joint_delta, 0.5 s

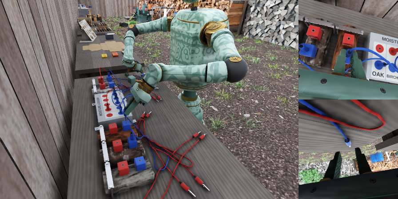R joints 85 34 -119 99 143 -129 71, 306 -288 55, -56 -51 -65, 67 -75 1, 31. L joints 67 68 -74 107 64 -63 67, 558 364 150, 65 0 -76, -1 -100 -1, 12. Torso joints 381. Base. Camera 675 979 578, -29 -81 -51, -94 33 0

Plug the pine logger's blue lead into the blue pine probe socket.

L480494496488473523502488 B500500500
